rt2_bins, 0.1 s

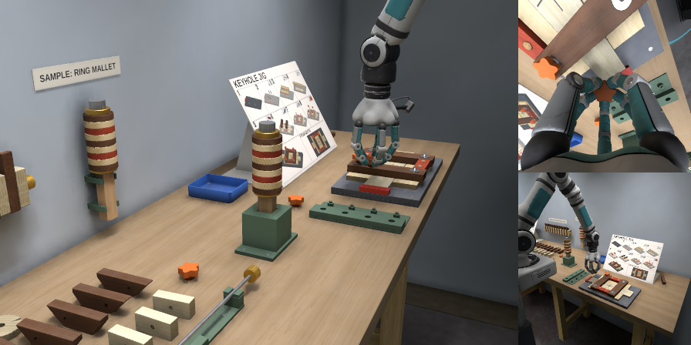R 475 -98 932, 0 0 -100, 3 100 0, 21, tips 0 -18 146, 17 -6 146, 11 15 146, -11 15 146, -18 -6 146. Base. Camera 182 1109 1309, 42 -85 -32, -90 -44 -1

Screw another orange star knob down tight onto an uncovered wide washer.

0 112 114 132 128 128 156 245 128 128 128 128 128 128 128 128 128 128 128 128 128 128 128 128 128 128
